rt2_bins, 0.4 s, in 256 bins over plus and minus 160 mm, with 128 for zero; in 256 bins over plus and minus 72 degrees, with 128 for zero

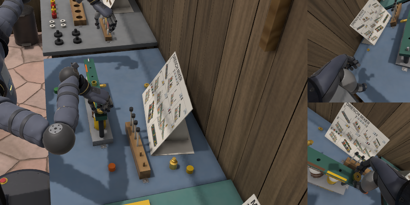R 464 -155 185, 2 4 -100, 99 -11 1, 22, tips 14 26 124, 24 63 126, 6 63 125, -10 43 56, -22 42 51. L 588 406 253, -1 0 -100, -77 64 1, 58, tips 15 -10 124, 21 -83 126, 4 -83 126, -13 -83 122, -27 -85 109. Base. Camera 315 -1221 1129, 26 72 -64, 96 -29 5

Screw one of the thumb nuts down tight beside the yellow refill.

0 128 128 128 126 129 186 180 126 114 131 129 137 130 128 135 130 128 128 128 128 128 128 128 128 128 128 128 128 100 128 128 128 128 128 128 128 128 128 128 128 128 128 128 128 128 128 128
